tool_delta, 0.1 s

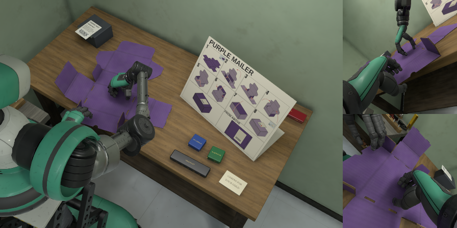R -218 1286 924, 0 100 0, -95 0 32, 42, tips 15 19 125, 21 76 125, 4 75 125, -13 76 122, -28 78 110. L -348 1281 787, 20 88 43, -36 47 -81, 41, tips 15 -19 124, 21 -75 125, 4 -75 125, -12 -76 122, -27 -78 109. Base. Camera 2103, 0 84 54, 100 0 0

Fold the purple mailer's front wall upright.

R502497509500501500502t499497500i500498500m500500500r500500500l500500500 L498494524500500500499t500500500i500500500m500500500r500500500l500500500 B500500500
